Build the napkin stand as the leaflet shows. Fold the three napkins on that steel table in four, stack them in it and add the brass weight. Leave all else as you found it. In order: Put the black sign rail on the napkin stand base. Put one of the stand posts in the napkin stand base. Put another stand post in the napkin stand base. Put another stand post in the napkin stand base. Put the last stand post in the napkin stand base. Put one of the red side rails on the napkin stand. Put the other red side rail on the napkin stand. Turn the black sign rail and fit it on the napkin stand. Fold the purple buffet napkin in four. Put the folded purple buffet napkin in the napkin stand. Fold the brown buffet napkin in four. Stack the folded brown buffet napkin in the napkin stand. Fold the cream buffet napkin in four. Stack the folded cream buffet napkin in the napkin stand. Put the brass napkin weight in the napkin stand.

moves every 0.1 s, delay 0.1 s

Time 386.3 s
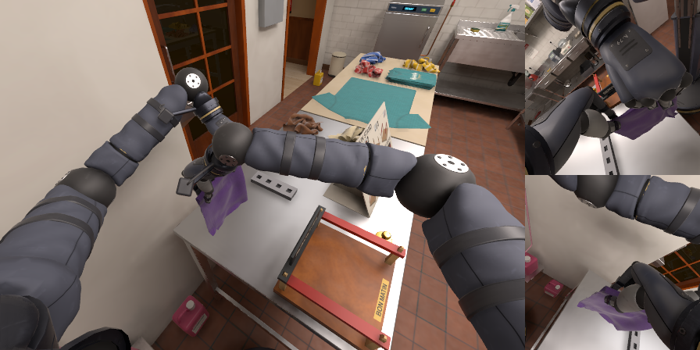C545 R463607336500600500417500555000t515538625i516552626m507545563r490543556l478542551e562563304 L478602358500600500416500555000t515464626i517450625m506455563r490457556l478458551e412584322 E514545

R510471498e510472498 L510470498e504477508
R507479499e507478497 L507478499e503483505
R504489499e504487498 L503489499
R501496500 L501497500
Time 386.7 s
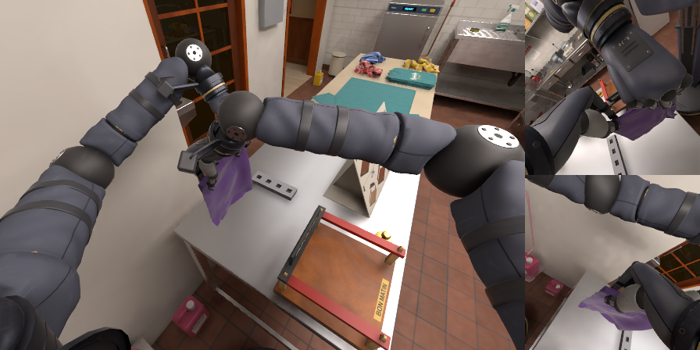C545 R467595335500600500417500555000t515538625i516552626m507545563r490543556l478542551e566551304 L482590358500600500416500555000t515464626i517450625m506455563r490457556l478458551e414575326 E514545

hold
hold
hold
hold
